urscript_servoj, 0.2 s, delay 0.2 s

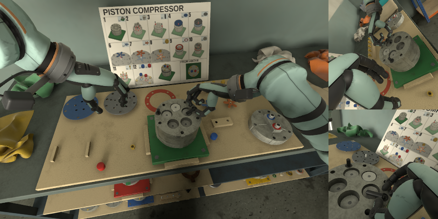R joints 51 50 -19 121 103 -86 67, 472 -87 125, -28 50 -82, 87 49 0, 9, tips 15 24 90, 15 55 91, 6 37 62. L joints 106 82 -71 129 122 -63 26, 430 114 198, -1 0 -100, -44 90 1, 38, tips 13 -13 105, 18 -64 106, 3 -64 105. Torso joints 155. Base. Head -1 37. Camera 206 -2 460, 63 -1 -78, -2 -100 0
servoj([0.8836, 0.8756, -0.3342, 2.1086, 1.8031, -1.5081, 1.1763]) # right
rq_move(227) # right
set_thumb([0.015, 0.024, 0.090]) # right
set_index([0.015, 0.055, 0.091]) # right
set_middle([0.006, 0.037, 0.062]) # right
servoj([1.8492, 1.4343, -1.2346, 2.2434, 2.1363, -1.0989, 0.4484]) # left
rq_move(134) # left
set_thumb([0.013, -0.013, 0.105]) # left
set_index([0.018, -0.064, 0.106]) # left
set_middle([0.003, -0.064, 0.105]) # left
set_torso([0.155])
set_base([0.000, 0.000, 0.0000])
set_head([-0.0168, 0.6456])

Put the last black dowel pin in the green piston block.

servoj([0.8822, 0.8745, -0.3359, 2.1065, 1.8022, -1.5081, 1.1737]) # right
rq_move(245) # right
set_thumb([0.015, 0.029, 0.090]) # right
set_index([0.016, 0.050, 0.091]) # right
set_middle([0.006, 0.036, 0.061]) # right
servoj([1.8490, 1.4337, -1.2347, 2.2423, 2.1367, -1.0992, 0.4478]) # left
rq_move(133) # left
set_index([0.018, -0.065, 0.106]) # left
